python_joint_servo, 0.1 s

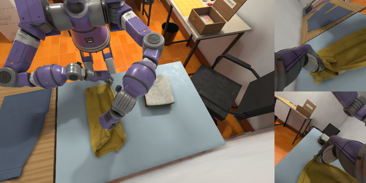R joints 86 41 -84 132 59 -39 2, 315 70 68, 1 30 -95, 5 95 31, 0, tips 14 37 125, 21 51 126, 4 51 126, -12 47 122. L joints 119 26 -94 70 108 -65 -40, 589 51 120, -4 17 -98, -17 97 18, 0, tips 15 -39 125, 21 -52 126, 4 -50 125, -13 -46 122. Torso joints 392. Base. Camera 786 101 758, -45 15 -88, 26 97 4
right.servo_j([1.496, 0.723, -1.464, 2.299, 1.032, -0.686, 0.031])
right.gripper.move(0.000)
right.move_thumb(0.014, 0.037, 0.125)
right.move_index(0.021, 0.051, 0.126)
right.move_middle(0.004, 0.051, 0.126)
right.move_ring(-0.012, 0.047, 0.122)
left.servo_j([2.072, 0.447, -1.632, 1.221, 1.886, -1.136, -0.698])
left.gripper.move(0.000)
left.move_thumb(0.015, -0.039, 0.125)
left.move_index(0.021, -0.052, 0.126)
left.move_middle(0.004, -0.050, 0.125)
left.move_ring(-0.013, -0.046, 0.122)
torso.move(0.392)
base.move(0.000, 0.000, 0.000)

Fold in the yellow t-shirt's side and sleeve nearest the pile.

right.servo_j([1.477, 0.769, -1.468, 2.306, 1.054, -0.617, -0.023])
right.move_thumb(0.016, 0.052, 0.121)
right.move_index(0.020, 0.041, 0.122)
right.move_middle(0.005, 0.045, 0.124)
left.servo_j([2.079, 0.379, -1.656, 1.176, 1.877, -1.150, -0.696])
left.move_thumb(0.016, -0.053, 0.121)
left.move_index(0.020, -0.043, 0.123)
left.move_middle(0.004, -0.047, 0.124)
